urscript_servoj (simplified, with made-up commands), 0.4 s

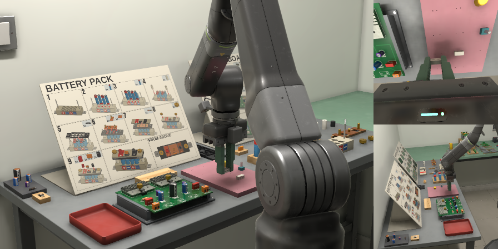R joints 34 43 90 0 47 -22, 430 -327 45, 0 0 -100, -20 -98 0, 21. Torso joints 434. Base. Camera -312 769 529, 60 -76 -27, -79 -62 -1
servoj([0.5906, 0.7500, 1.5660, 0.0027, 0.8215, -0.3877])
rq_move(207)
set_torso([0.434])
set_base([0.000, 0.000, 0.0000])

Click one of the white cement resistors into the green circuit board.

servoj([0.4397, 0.6149, 1.6883, 0.0026, 0.8372, -0.2363])
rq_move(232)
